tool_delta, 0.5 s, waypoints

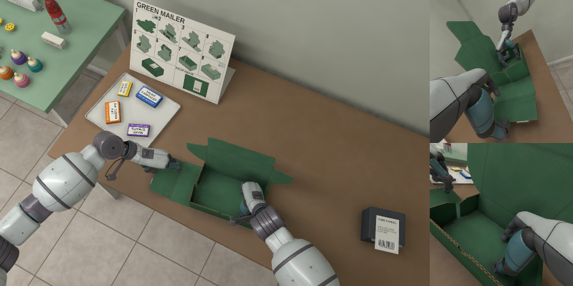R 102 1237 301, -21 98 0, 8 1 100, 37, tips 21 19 154, 21 98 154, 9 54 93. L -178 1214 413, 20 98 0, -98 20 -1, 40, tips 22 -15 143, 22 -98 144, 9 -54 93. Base. Camera 1260, 0 92 40, 100 0 0

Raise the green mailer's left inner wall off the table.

R497499515500500500497t500505499i500503500m500500500 L510465463535500499492t503493497i499500500m500499499 B500500500
